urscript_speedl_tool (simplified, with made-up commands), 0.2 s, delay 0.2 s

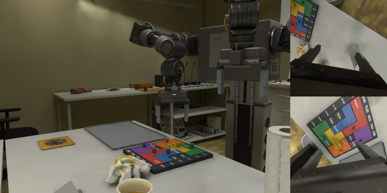R 109 229 980, 0 100 0, -97 0 -22, 110. L 271 81 684, 0 100 0, 70 0 -71, 110. Camera 1122, 0 13 99, 100 2 0

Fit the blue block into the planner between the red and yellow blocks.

right: speedl(in_tool([0.000, 0.000, 0.000, 0.00, 0.00, 0.00]), a=5)
right: rq_move(1)
left: speedl(in_tool([0.000, 0.000, 0.000, 0.00, 0.00, 0.00]), a=5)
left: rq_move(0)
